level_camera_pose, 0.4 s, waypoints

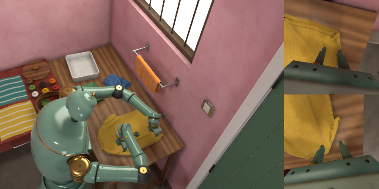R 58 1572 841, 0 100 1, 48 1 -88, 46. L 275 1599 980, 16 98 10, 47 1 -88, 36. Base. Camera 1672, 9 77 63, 99 -12 0
R515893460500600501548501412046 L569900495516598510547501412036 B500500500

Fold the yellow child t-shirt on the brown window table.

R522910459500600501549501413046 L572912488518598511547501412036
